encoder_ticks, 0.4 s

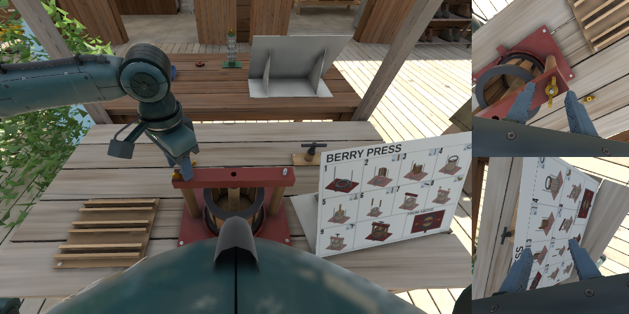R joints 142 104 -111 121 -91 102 74, 337 -460 343, 35 0 -94, -77 -57 -28, 52. L joints 93 40 -88 120 93 -92 36, 372 122 245, 0 0 -100, 70 72 0, 44. Torso joints 414. Base. Head 0 49. Camera 108 0 579, 66 0 -75, 0 -100 0
3666,3233,785,3429,1011,3214,2887,52,3101,2504,1047,3413,3110,999,2456,44,414,0,0,2048,2048,2601

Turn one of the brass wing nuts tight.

3666,3233,785,3429,1010,3214,2887,52,3102,2501,1046,3411,3111,996,2507,44,414,0,0,2048,2048,2600
